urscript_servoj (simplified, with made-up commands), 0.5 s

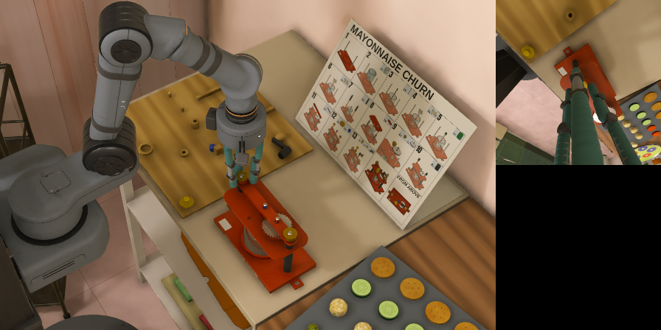R joints -4 30 6 124 -15 58 -142, 456 -107 974, 0 0 -100, 98 18 0, 35. Torso joints 734. Base. Camera -110 -977 2265, 35 53 -77, 83 -55 0
servoj([-0.0638, 0.5211, 0.1052, 2.1705, -0.2665, 1.0059, -2.4801])
rq_move(184)
set_torso([0.734])
set_base([0.000, 0.000, 0.0000])

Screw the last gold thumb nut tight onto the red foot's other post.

rq_move(218)
